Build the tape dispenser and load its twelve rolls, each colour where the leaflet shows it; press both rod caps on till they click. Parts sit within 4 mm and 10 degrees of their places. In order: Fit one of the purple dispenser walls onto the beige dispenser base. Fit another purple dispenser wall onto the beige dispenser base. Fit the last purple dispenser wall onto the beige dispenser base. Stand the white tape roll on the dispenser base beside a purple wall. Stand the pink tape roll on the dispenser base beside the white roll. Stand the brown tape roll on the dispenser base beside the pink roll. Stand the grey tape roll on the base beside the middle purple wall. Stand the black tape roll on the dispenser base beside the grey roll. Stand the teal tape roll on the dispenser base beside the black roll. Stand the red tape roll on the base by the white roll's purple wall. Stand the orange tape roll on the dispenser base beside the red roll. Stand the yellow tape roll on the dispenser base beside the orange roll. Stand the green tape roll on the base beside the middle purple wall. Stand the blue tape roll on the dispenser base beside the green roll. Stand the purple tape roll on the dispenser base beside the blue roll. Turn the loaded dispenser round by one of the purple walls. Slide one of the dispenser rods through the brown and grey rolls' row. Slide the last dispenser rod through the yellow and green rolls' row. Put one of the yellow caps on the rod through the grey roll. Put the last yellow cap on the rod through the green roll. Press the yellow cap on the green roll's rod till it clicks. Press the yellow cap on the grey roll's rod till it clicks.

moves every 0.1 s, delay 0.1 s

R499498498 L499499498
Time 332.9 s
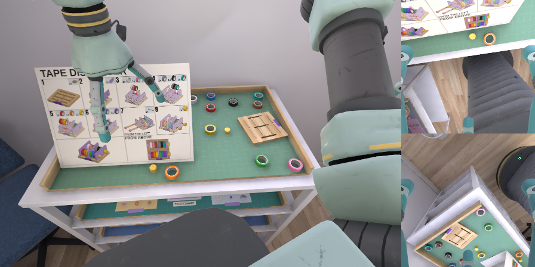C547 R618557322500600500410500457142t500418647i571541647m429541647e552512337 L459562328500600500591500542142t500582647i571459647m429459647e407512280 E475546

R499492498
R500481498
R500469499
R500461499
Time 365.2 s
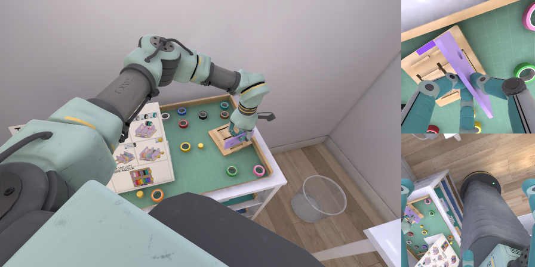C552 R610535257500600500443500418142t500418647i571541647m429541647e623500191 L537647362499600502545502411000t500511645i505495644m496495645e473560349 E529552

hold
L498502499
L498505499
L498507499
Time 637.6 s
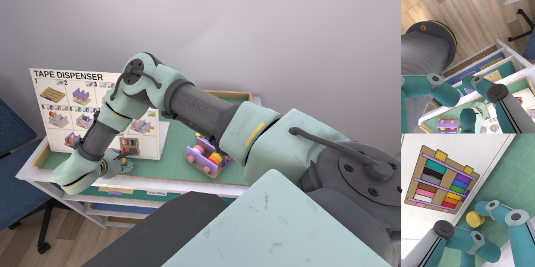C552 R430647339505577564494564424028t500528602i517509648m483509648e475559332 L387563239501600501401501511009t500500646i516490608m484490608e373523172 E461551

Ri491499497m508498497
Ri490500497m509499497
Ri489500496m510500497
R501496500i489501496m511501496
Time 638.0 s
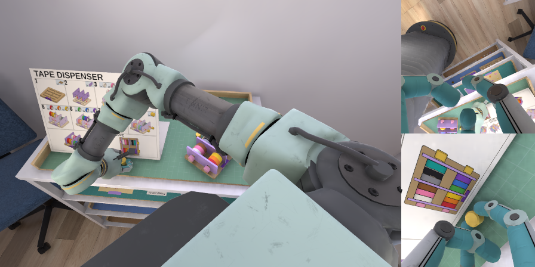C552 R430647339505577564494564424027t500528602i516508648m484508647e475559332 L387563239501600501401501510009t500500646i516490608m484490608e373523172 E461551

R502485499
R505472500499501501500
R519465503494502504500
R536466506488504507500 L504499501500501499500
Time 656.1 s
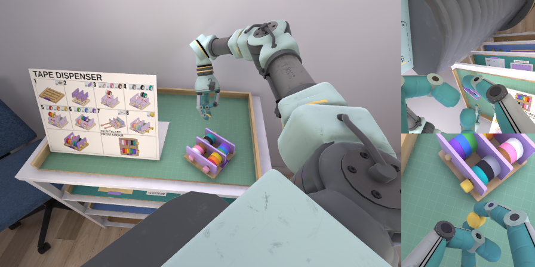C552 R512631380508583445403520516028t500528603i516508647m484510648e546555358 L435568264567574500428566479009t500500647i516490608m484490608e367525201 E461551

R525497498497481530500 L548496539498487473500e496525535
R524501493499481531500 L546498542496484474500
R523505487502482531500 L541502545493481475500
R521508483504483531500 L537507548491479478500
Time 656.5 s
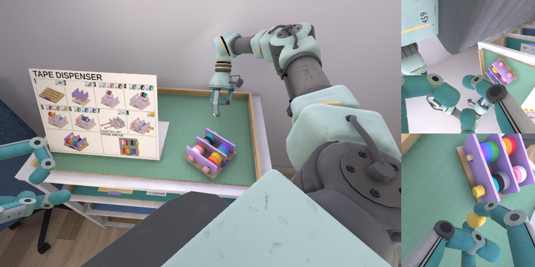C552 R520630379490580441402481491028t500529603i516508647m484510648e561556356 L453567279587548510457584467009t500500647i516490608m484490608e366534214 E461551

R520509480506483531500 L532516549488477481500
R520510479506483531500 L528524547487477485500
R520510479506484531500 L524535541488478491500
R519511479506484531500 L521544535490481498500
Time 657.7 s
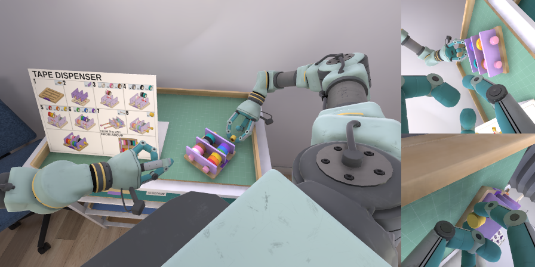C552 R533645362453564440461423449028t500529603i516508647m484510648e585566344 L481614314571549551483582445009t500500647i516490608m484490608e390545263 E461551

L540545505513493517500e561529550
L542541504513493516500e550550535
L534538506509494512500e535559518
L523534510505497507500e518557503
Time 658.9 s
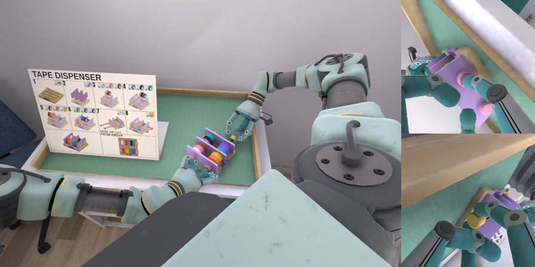C552 R532646362453564440461423449028t500528603i516508647m484510648e584566345 L503643324552554566467584458009t500500647i516490608m484490608e412576276 E461551

hold
hold
hold
R499498498
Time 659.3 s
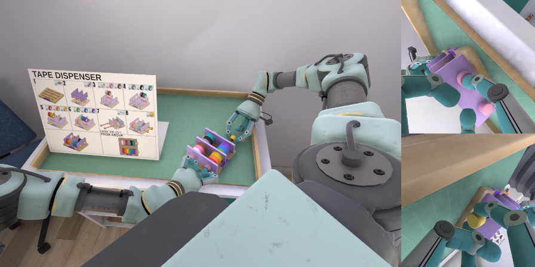C552 R532646362453564440461423449028t500529603i516508647m484510648e584566344 L503643324552553566467584458009t500500646i516490608m484490608e413576276 E461551

R498498498 L499499498
hold
hold
hold
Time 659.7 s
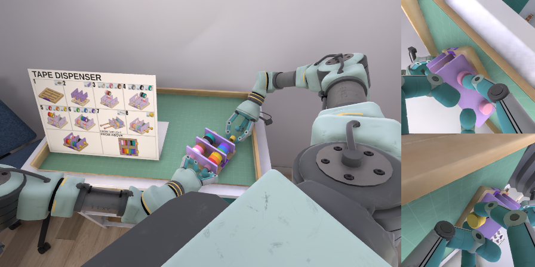C552 R532646362453564440461423449028t500529603i516508647m484510648e584566344 L503643324552553566467585458009t500500646i516490608m484490608e412576276 E461551

R498499496500504500500 L499498501
R497500493500507501500i493500498m506499498 L499498502
R497500491
R496499492500503500500
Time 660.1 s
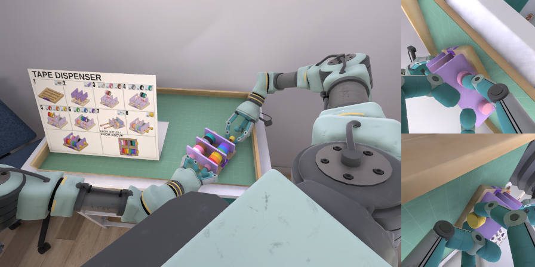C552 R531646360449564442458423452028t500528603i516508648m483510648e587566343 L503643325553554566467584458009t500500646i516490608m484490608e412576276 E461551

R495499493t500500499 Lt500500501
R495499494i493499497m507500498
R496499493 Lt500499500
R496498493 Lt500499500
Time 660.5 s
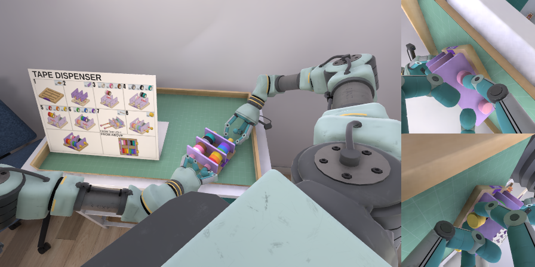C552 R530646358449564443458423452028t500528602i516509648m483510648e588566343 L503643325553553566467584458009t500500647i516490608m484490608e412576276 E461551

R496498493
R496498494
R498498495
Lt500499499
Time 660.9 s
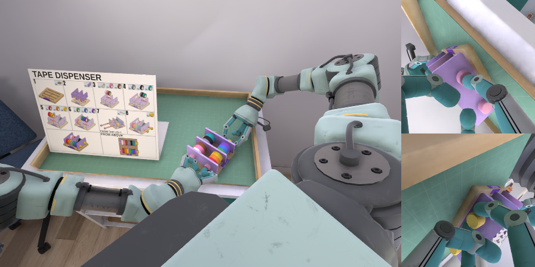C552 R528646357449564443457423452028t500528602i516508647m483510648e588565342 L503643325552554566467584458009t500500647i516490608m484490608e412576276 E461551

hold
hold
hold
Rt500500501i502501500m498501500
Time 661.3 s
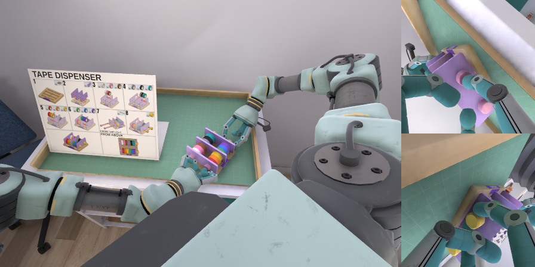C552 R528646356449564443457423452027t500529602i516508647m483509648e589565342 L503643325552554566467584458009t500500647i516490608m484490608e412576276 E461551

hold
hold
R499499498t500500499i502502500m498502500
Ri502502500
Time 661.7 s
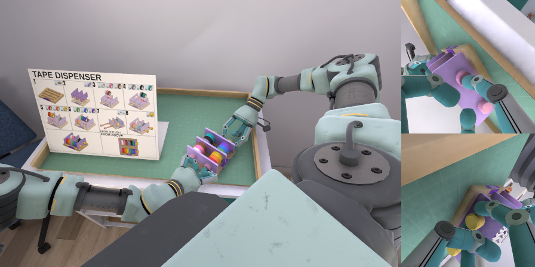C552 R528646356449564443458423452031t500529602i518509647m481510648e589565342 L503643325552553566467585458009t500500647i516490608m484490608e412576276 E461551

Ri502502500m499501500
Rt500500501i502502500
Ri502502500m498501500
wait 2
Rt500500499m499501499
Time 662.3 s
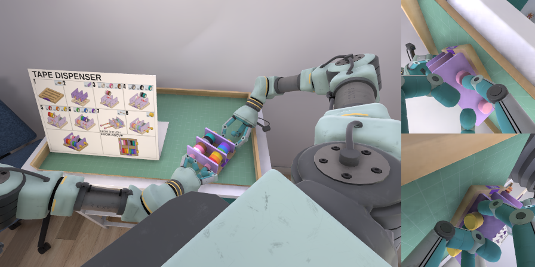C552 R528646356449564443458423452035t500529603i521512647m478512648e588565342 L503643325552553566467585458009t500500646i516490608m484490608e412576276 E461551

Lt500501500
Rm500500499
R501498500t500500501
R506494505t500500501
R510490511
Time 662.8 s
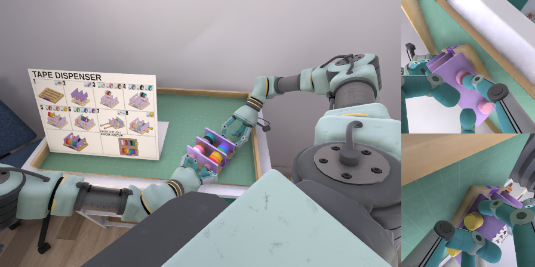C552 R528646356449564443458423452036t500529602i521512647m478512647e588565342 L503643325552553566467585458010t500500647i516490608m484490608e412576276 E461551

R512488515498499502500 Lt500499500
R511491514496498503500t500500499
R506496510493496505500
R501500505492494507500
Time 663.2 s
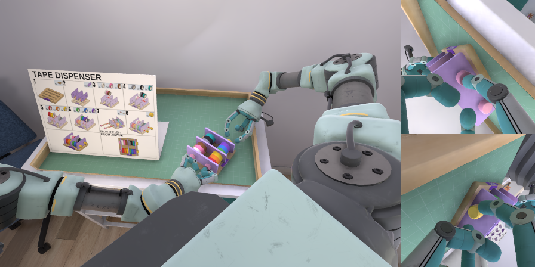C552 R533643362448561440460420454036t500529602i521512647m478512647e585567344 L503643325552553566467584458009t500500647i516490608m484490608e412576276 E461551

R498501501494496506500t500500501
R499500499497498503500t500500501
hold
L501498499
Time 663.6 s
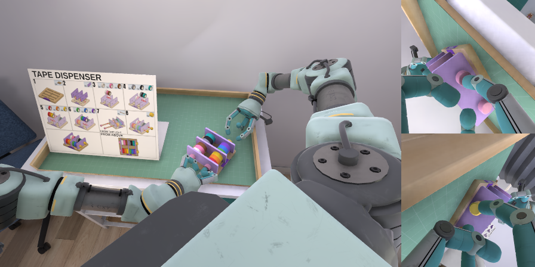C552 R533643363447553433467415458036t500529603i521512647m478512647e579571346 L503643325552554566467584458009t500500647i516490608m484490608e412576276 E461551

Rt500500499
hold
hold
Rt500501502i500501501m501500501
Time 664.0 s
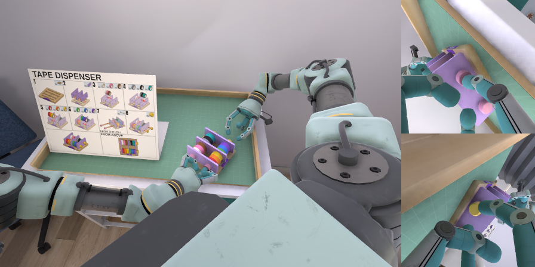C552 R533643363448553433467415458036t500529602i521512647m478512647e579571346 L503643325552554566467584458009t500500647i516490608m484490608e412576276 E461551

Rt500505510i499501504m505497502
Rt500507520i496501507m502498507
Rt500503524i492500506m501499508
Rt500499517i492499504m505497504
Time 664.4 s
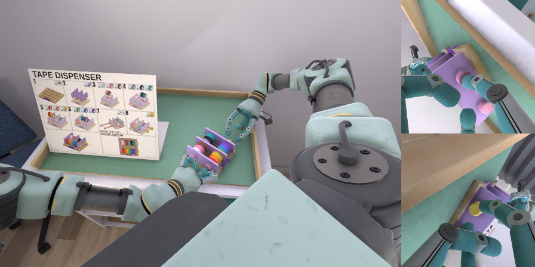C552 R533643363448553433467415458039t500535619i520514653m480511653e579571346 L503643325552554566467584458009t500500647i516490608m484490608e412576276 E461551

Rm505497501
Rt500501500i495498500m504497500
Rt500499500i498498499m503498499
Rt500490507i496496490m511494489
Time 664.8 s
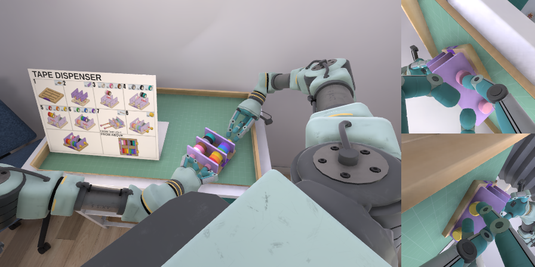C552 R533643363448553433467415458031t500534630i513513655m483509655e579571346 L503643325552553566467584458009t500500647i516490608m484490608e412576276 E461551

Rt500477514i498495474m505498474
Rt500473513i505499459m499501460
Ri509502467m490506466
Rt500483509i505504477
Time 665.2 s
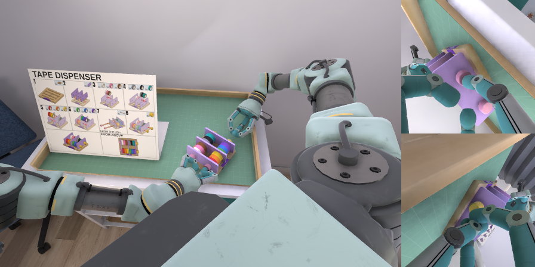C552 R533643363448553433467415458016t500519637i514506625m487504626e579571346 L503643325552553566467584458009t500500647i516490608m484490608e412576276 E461551

Rt500489506i502503493m498504492
Rt500493503i502501496m498502497
Ri501501498m499501498
R497498494
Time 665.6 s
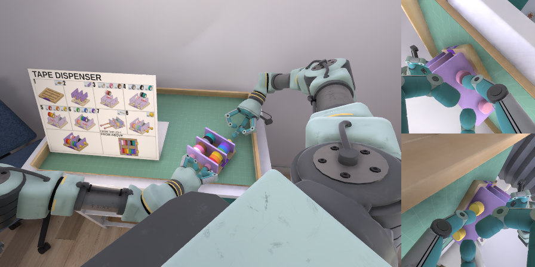C552 R533643363448553433467415458009t500501647i517509609m484509609e579571346 L503643325552553566467584458009t500500647i516490608m484490608e412576276 E461551

R493498489 L500500499
R491499487
R492499488
R494499491 L502499500t500501500
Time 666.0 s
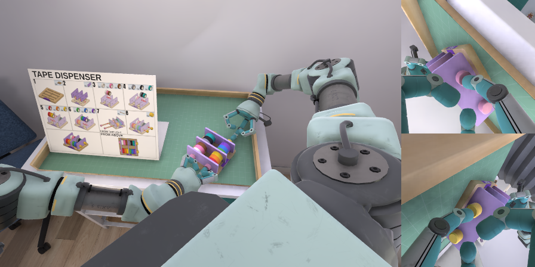C552 R530643360448553433467415458010t500500647i517510609m484509608e581570345 L503643325552553566467585458009t500500647i516490608m484490608e412576276 E461551

R495498492 L503499502
R495498492 L505498504
R493498491t500501499 L506498506
R492499490 L507498507t500500501
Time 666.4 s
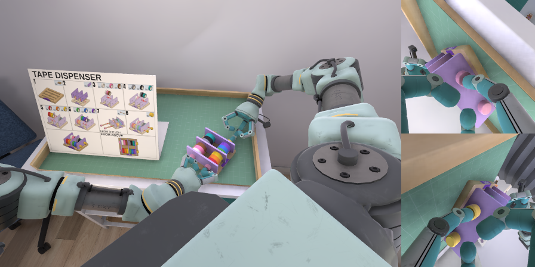C552 R530643359448554434467416458010t500499647i517510609m484509608e583569345 L503644325552554566467584457010t500500646i516490608m484490608e413576276 E461551

R491500489 L508498509t500499501
R490500488t500503499 L509498510e508506502
R489500487 L510498511e508509501
R488500485 L511498512
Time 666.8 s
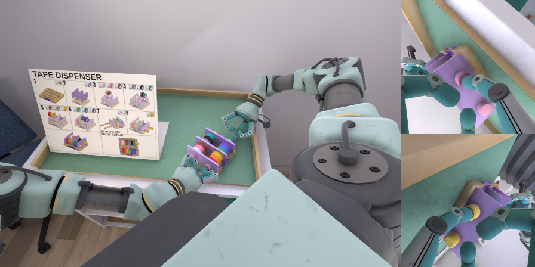C552 R530643359448555435466417457011t500498647i517510609m484509608e584568345 L503644326552555565466584457009t500500646i516490608m484490608e413577276 E461551

R487500484 L512498513t500500502
Rt500504500 L512497514
Rt500504500
R500499499500500500500 L500499499500500500500
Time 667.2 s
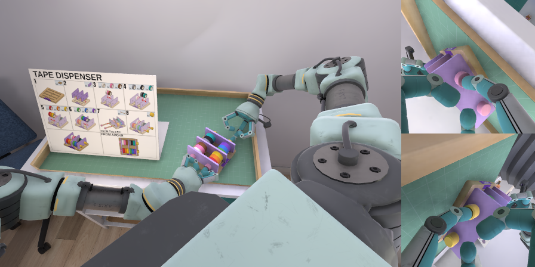C552 R530643359448556436465417456012t500496647i517510609m484509608e585568345 L503644326552555565466583456009t500500646i516490608m484490608e413577276 E461551

Rt500506499
Rt500507498 Lt500499501
Rt500502499
hold
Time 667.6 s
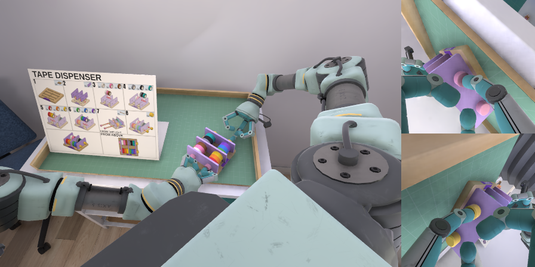C552 R530643359448556436465417456011t500502647i517510609m484509608e584568344 L503644325552556565466583456009t500500648i516490608m484490608e412577275 E461551

Lt500501500
Lt500501500
Rt500499500
Lt500499499
